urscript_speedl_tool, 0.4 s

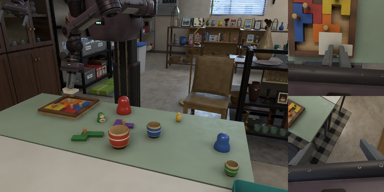R -747 56 1302, -3 73 -68, -95 -23 -20, 110. L -381 355 1074, -12 94 -32, -93 1 37, 13. Base. Camera 446, 0 36 93, 100 0 0

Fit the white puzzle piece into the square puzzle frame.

speedl(in_tool([0.002, -0.001, 0.000, 0.00, 0.00, 0.00]), a=5) # right
rq_move(0) # right
speedl(in_tool([-0.025, 0.001, 0.066, 0.01, 0.00, 0.00]), a=5) # left
rq_move(255) # left
set_base([0.000, 0.000, 0.000])
